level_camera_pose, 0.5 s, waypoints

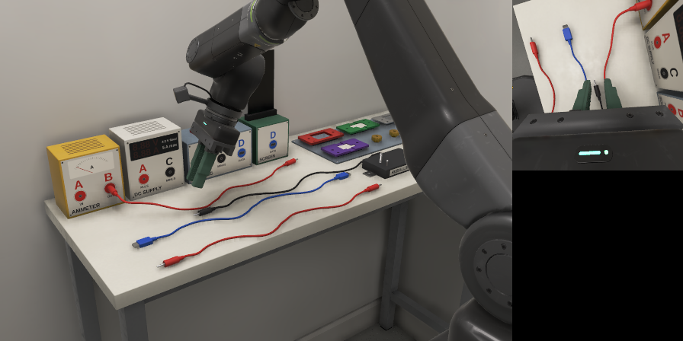R -116 455 959, -38 91 -17, -42 0 91, 22. Camera 535, 0 42 91, 100 0 0
R471614490462591483458500591022

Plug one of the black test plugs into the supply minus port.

R477618492465591476443500582022
